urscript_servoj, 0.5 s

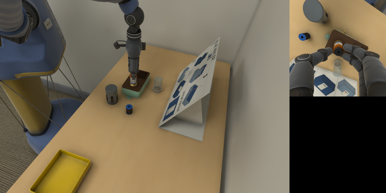R joints -30 130 35 128 -67 25 69, 585 -365 123, 0 0 -100, 7 100 0, 30, tips 0 -27 177, 15 25 178, -15 25 178. Torso joints 499. Base. Camera 524 -1115 686, 12 71 -69, 99 -12 5
servoj([-0.5274, 2.2675, 0.6126, 2.2270, -1.1631, 0.4322, 1.2082])
rq_move(205)
set_thumb([0.000, -0.027, 0.177])
set_index([0.015, 0.025, 0.178])
set_middle([-0.015, 0.025, 0.178])
set_torso([0.499])
set_base([0.000, 0.000, 0.0000])

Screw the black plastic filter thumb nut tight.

servoj([-0.4946, 2.3063, 0.5500, 2.2256, -1.1013, 0.4403, 0.2610])
set_thumb([0.000, -0.027, 0.176])
